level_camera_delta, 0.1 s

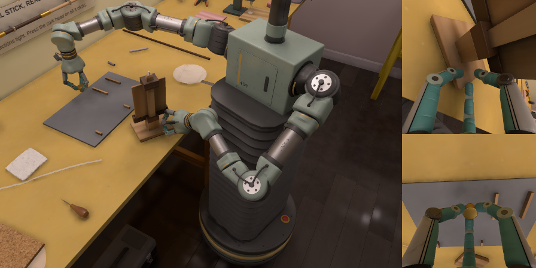R -526 838 1113, 0 100 0, 87 0 49, 23, tips 0 -17 146, 18 11 146, -17 10 145. L -135 882 926, -62 57 54, -43 -82 38, 24, tips 0 20 147, 17 -10 147, -18 -10 146. Base. Camera 921, 0 71 70, 100 0 0

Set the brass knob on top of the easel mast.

R500500500500500500497t500529481i463479470m535480472 L500503500500500499505t500500500i502497501m498495502 B500500500
